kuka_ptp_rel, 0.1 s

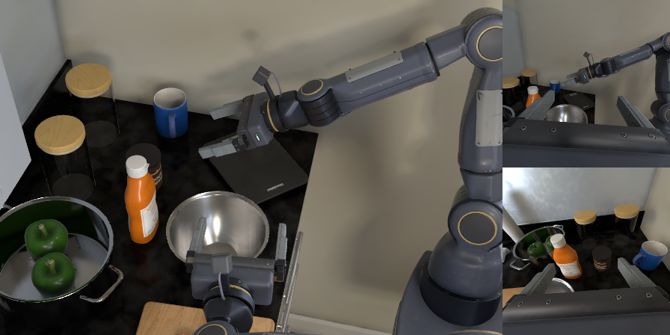R joints 12 11 17 109 72 -10 91, 595 -224 226, 89 10 -45, 8 -100 -6, 110. L joints 6 15 2 94 66 80 74, 467 85 333, 10 -99 -9, -99 -10 4, 110. Torso joints 516. Camera 337 721 1142, 13 -68 -72, -98 -21 3

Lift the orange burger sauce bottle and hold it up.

R: PTP_REL {A1 -4.20, A2 3.38, A3 -1.64, A4 -1.41, A5 0.52, A6 -3.49, A7 0.34}
L: PTP_REL {A1 -0.06, A2 1.59, A3 0.32, A4 -0.90, A5 0.73, A6 0.03, A7 -1.24}
